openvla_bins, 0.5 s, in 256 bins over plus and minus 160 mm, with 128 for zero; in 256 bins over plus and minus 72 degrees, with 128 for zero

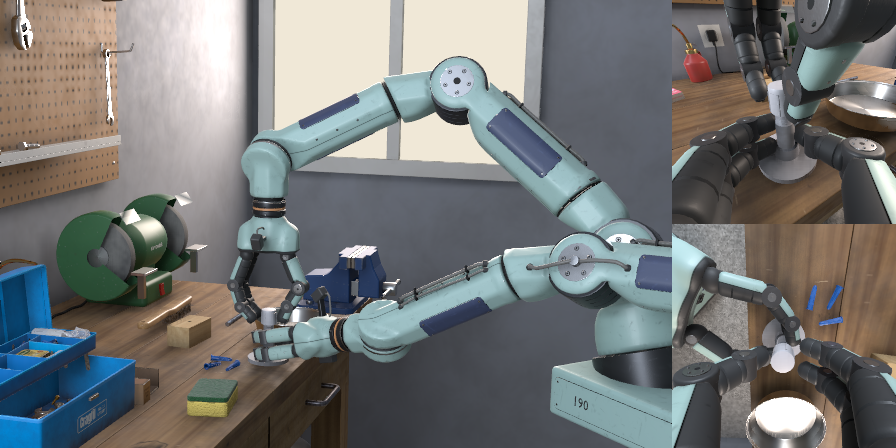R -123 158 1935, -2 99 16, -96 -6 28, 34, tips 0 -29 177, 15 27 178, -15 28 178. L -120 214 1939, -72 14 68, 67 -12 73, 15, tips 0 21 177, 15 -15 177, -15 -19 177. Camera 573, 2 -99 -17

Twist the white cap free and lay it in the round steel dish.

128 128 127 126 209 141 58 128 128 128 128 128 128 128 128 128 128 128 128 128 128 128 1 128 128 128 128 127 128 128 128 128
